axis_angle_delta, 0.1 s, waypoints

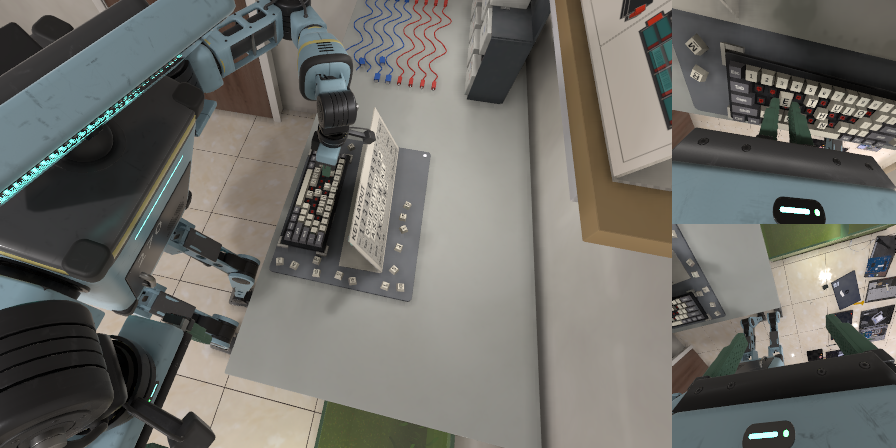R 344 -262 335, 0 0 -100, 0 -100 0, 110. L 370 290 55, -13 0 -99, 1 -100 0, 15. Base. Camera 530 -233 770, -12 46 -88, 97 24 -1

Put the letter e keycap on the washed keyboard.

right position: 0.0 0.0 0.1; rotation: 0.14 0.97 0.21 0.1
left position: 0.0 0.0 -0.4; rotation: -0.35 0.11 -0.93 0.7; gripper: 0.9
base: 0.0 0.0 0.0
